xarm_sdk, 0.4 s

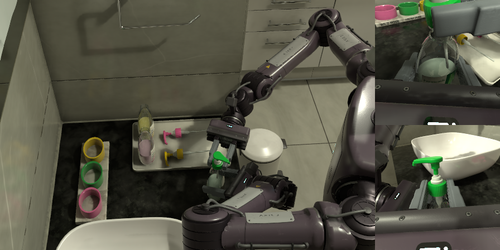R 417 18 975, 1 99 -15, 100 -1 1, 30. L 427 16 890, 93 -17 -34, -18 -98 -1, 62. Base. Camera 225 827 2014, 22 -64 -73, -94 -33 0
right.set_servo_cartesian([416.9, 17.8, 974.6, 176.8, -81.6, 92.9])
right.set_gripper_position(235)
left.set_servo_cartesian([426.6, 15.8, 890.2, -177.7, -70.1, -12.8])
left.set_gripper_position(482)
base.move(0.0, 0.0, 0.0)

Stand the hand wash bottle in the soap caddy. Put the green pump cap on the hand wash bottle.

right.set_servo_cartesian([417.5, 14.7, 968.8, 150.1, -88.7, 119.6])
right.set_gripper_position(0)
left.set_servo_cartesian([426.7, 17.1, 890.2, -179.1, -70.2, -11.3])
left.set_gripper_position(404)
base.move(-0.2, 0.0, 0.0)
